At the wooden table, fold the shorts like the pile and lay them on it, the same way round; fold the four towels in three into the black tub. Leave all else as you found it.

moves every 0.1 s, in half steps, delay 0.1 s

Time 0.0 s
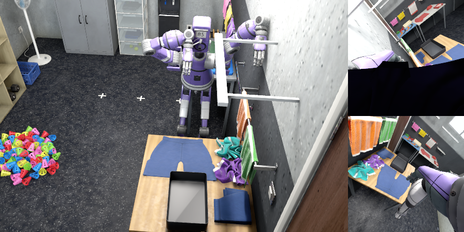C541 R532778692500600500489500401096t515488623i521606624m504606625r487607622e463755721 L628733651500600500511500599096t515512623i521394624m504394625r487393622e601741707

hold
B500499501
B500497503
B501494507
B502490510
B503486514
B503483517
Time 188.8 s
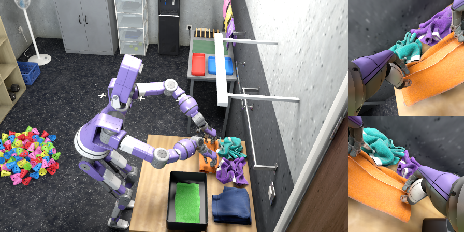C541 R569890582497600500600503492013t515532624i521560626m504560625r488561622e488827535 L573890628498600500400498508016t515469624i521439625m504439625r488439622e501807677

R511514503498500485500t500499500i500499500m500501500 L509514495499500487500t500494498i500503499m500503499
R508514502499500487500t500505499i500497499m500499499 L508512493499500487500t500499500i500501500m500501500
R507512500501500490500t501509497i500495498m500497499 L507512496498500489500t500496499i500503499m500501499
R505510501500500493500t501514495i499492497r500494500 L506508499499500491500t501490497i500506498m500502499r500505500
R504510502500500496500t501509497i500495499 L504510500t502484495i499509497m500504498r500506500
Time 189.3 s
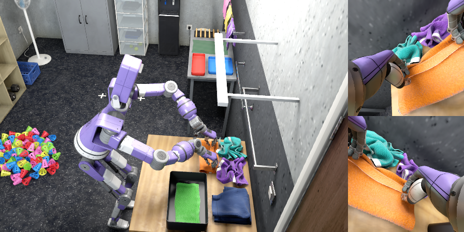C541 R571893583509600500599491492000t516541622i521554623m504557624r488561622e487831536 L576893627509600499401509508008t515464623i521441625m504441625r488440622e501810677

R501510502t499491503i500506502m500503501r500501500 L500512500t501489496
R500510500499500498500 L500510500499500498500t499509503i500495502m500497501r500496500
R500512500e500500500 L500510500m500496502
R500512500501500497500 L500512500501500497500
R500512500t500498501m500501501 L500514500i500497501m500498501
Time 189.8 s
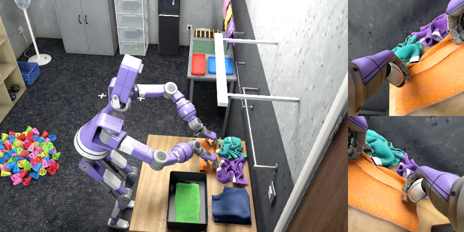C541 R572896583511599499599489492008t515535624i521558625m504559624r488560622e487831536 L576896627511599499401511508007t515464623i521442625m504441625r488441622e501813677

Ri500502501 Li500497501r500499500
Rm500502501 L500508500t500503501m500498501
Ri501503501m500502501 Li501496501
Rt500497501 Lt500504501m500497501
Rm500502501 Li501495501
Rr499501500 Lm500497502
Rt500496501i500503501 Lt500505501m500497502
Rm500503501 Lr500499500
Lt500505502m500496502
Lt500506502
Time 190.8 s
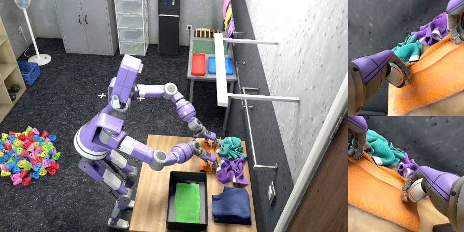C541 R572896583512599499599488492009t515535624i521559625m504560625r487561621e487832536 L576896627513599499401513508009t515465624i521440625m504441625r488440621e500814676

Rt500495502i500503501m500503502 Li500496502
Rt500492501i500506500m500506501r500503500 Lt500509501i500493501m500493501r499496500
R495508499t500485500i500513500m500512501r501510500 L494508501t500516501i499487501m500486501r499489500
R488508500t500477500i500521500m500520501r501514500 L489508502t501524500i499479500m500479501r500485500
R487506501t501470499i500527499m500524500r501522499 L485506502499500503500t501530499i499473499m500475500r501481500
R487506501499500503500t501466498i500529498m500528499r501522499 L485508502t501535497i499471497m500473498r501477498
R482508501t501470497i500517498m500522498r501522498 L483508503t500530496i500488498r500486499
